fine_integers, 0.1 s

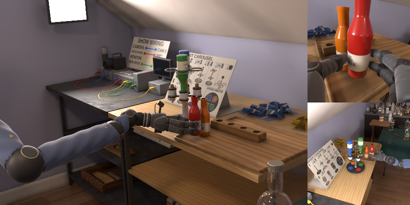R 1064 -316 76, 97 -18 -17, -18 -98 0, 42, tips 0 -33 176, 15 32 178, -15 32 178. Base. Camera 533 -1939 663, 22 94 -27, 97 -24 -6
106431,-31628,7556,23138,-2075,19400,4249,0,-3292,17631,1517,3213,17791,-1517,3202,17769,0,0,0

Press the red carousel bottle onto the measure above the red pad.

106399,-31712,7556,23133,-2074,19407,2734,0,-2290,17331,1517,2414,17591,-1517,2402,17569,-4,-1,-5
